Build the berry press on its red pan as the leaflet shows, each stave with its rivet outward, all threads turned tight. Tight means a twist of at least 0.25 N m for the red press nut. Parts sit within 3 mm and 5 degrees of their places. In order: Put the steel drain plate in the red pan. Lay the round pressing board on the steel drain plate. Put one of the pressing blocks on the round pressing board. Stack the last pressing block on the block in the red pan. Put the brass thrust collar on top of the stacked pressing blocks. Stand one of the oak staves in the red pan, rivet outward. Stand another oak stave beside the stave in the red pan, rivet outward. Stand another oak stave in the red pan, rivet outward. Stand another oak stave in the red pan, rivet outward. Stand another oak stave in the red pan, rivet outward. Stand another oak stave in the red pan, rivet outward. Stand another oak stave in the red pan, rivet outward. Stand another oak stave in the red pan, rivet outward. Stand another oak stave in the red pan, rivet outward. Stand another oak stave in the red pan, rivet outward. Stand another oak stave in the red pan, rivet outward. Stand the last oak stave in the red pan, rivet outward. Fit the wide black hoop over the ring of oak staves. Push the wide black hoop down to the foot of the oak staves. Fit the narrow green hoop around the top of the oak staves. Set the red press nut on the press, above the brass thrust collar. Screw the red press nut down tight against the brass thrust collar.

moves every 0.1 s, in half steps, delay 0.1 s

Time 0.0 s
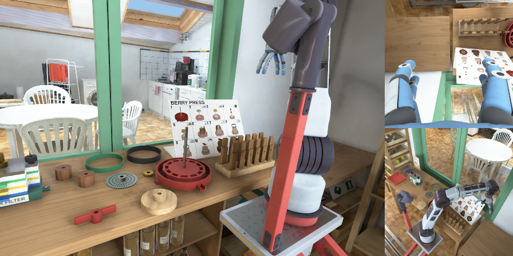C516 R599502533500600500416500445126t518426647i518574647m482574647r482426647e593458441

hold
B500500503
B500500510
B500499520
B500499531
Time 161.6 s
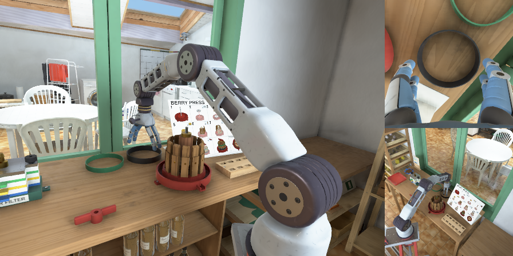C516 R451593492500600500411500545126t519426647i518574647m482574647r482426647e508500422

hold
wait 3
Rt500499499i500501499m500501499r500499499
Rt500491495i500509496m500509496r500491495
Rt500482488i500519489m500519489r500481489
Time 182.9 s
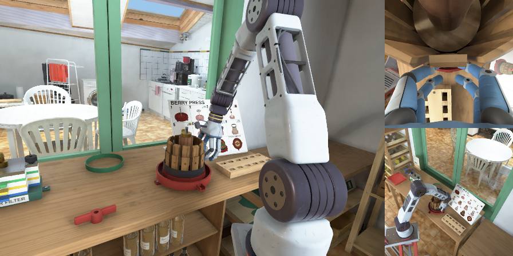C516 R522590462482598488445500584027t519478646i518522646m482521646r482479646e551464401

R507384506t500499500
R503372503i500501500
R486374492501500496500
R463384477504500493500
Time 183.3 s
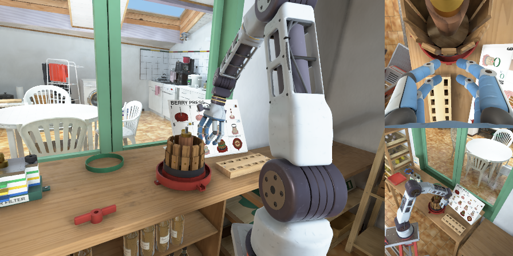C516 R523566463482598489446500584030t519477646i518523647m482523646r482477646e554459388

R431414457508500486500
R407452440512500481500
R391482429512500479500
R388496426514500479500
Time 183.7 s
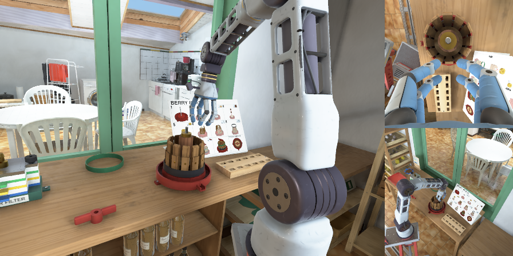C516 R508551454493600496445500584030t519477646i518523647m482523646r482477646e550455376

R388504428515500477500
R388514428515500477500
R405542441512500481500
R432580455510500488500
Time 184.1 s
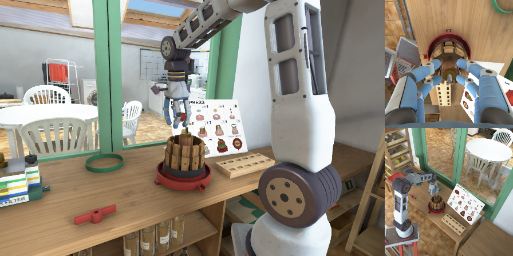C516 R486553439510599506445500584030t519477646i518523647m482523646r482477646e541457373

R463608477504500493500
R488614490
R501604502
R505588504
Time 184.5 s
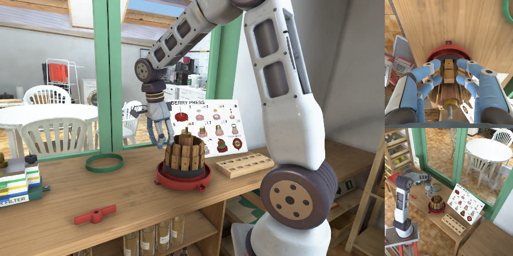C516 R479574435515598509445501584030t519477646i518523647m482523646r482477646e530461380

R503572503
R504562501
R502550501
R500540500
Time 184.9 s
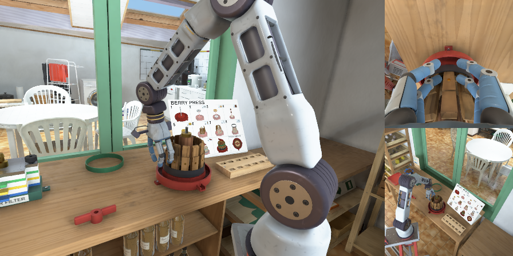C516 R480589435515599509445500584030t519477646i518523646m482523646r482477646e525464385

R500524500
R501518498r500500501
R501518498m500501502
Rr500500502
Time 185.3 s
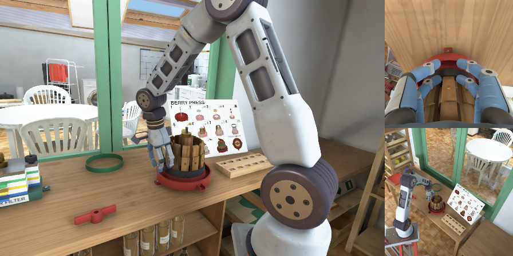C516 R480591435515598510445500584030t519477646i518523646m482523645r482476645e524465385

Rt500498500i500501500m500502502r500499502
R499506498t500495500i500505500m500507503r500495503
R497490495t500492500i500508500m500512503r500490503
R492474498t500490500i500511500m500517502r500484502
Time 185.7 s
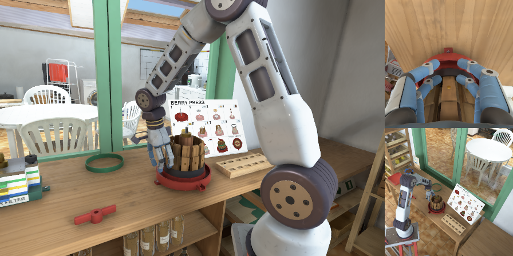C516 R480590435515598510445500584039t519472647i518527647m482527647r482473647e524465384

R487462502499498502500t500489500i500511500m500516500r500485500
R466472515499492504500t500489500i500512500m500511499r500489499
R437490530496484505500t500489500i500512500m500508499r500491499
R408508544494478505500t500489500i500512500m500508499r500491499
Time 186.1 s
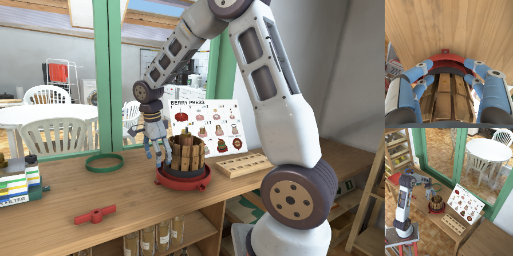C516 R473585438512599509441500581066t519458647i518541647m482543647r482457647e523465385

R389516551494474507500t500489500i500512500m500510499r500490499
R379520557493472508500t500489500i500512500m500511500r500489500
R377522558493472508500t500489500i500512500m500511500r500488500
R377524558494470507500t500489500i500511500m500511500r500488500
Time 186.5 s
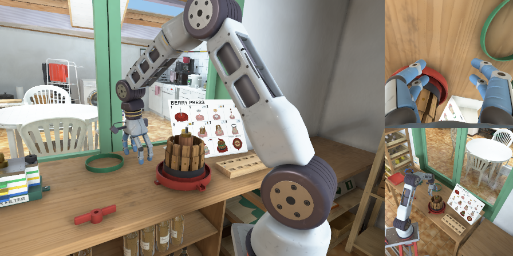C516 R449589449507600506427501568095t519444647i518556647m482555647r482445647e509477395

R378524556494470507500t500489500i500511500m500511500r500489500
R380522555494472507500t500490500i500511500m500512500r500489500
R386520555494474507500t500492501i500511500m500511500r500489500
R408516544494478507500t500491499i500511498m500511498r500489498
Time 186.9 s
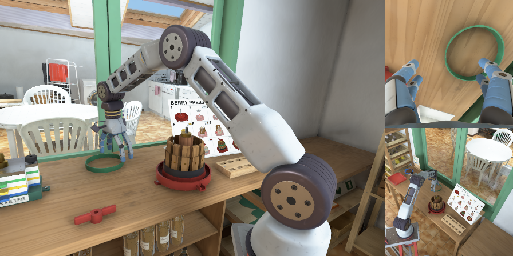C516 R424593460502600502415501552124t519431647i518570647m482571647r482430647e494497405

R439512530496486505500t500488496i500510496m500510496r500490496
R468504516499492504500t500488493i500510494m500511494r500490494
R483502508t500487492i500511493m500511493r500489493
R493500504t500488492i500512492m500512492r500488492
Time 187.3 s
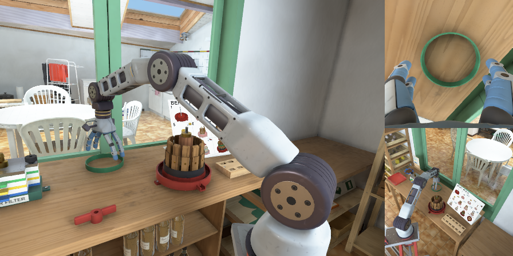C516 R416595464500600500411500545126t519416641i518583641m482583641r482417641e489507409

Rt500489492i500513492m500512492r500488492
Ri500509494m500509494r500491494
hold
hold
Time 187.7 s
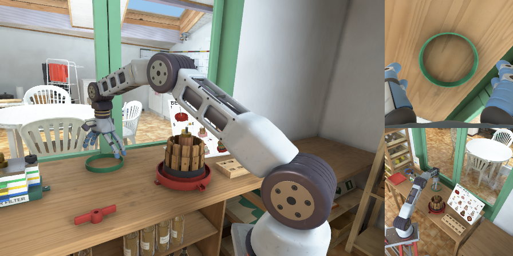C516 R415595464500600500411500546126t519405633i518595634m482595634r482406634e488508409

hold
hold
R500512500t500506504i500497501m500497501r500503501
R502526501t500509507i500494504m500494504r500507504
R502544501t500512508i500491506m500491506r500510506
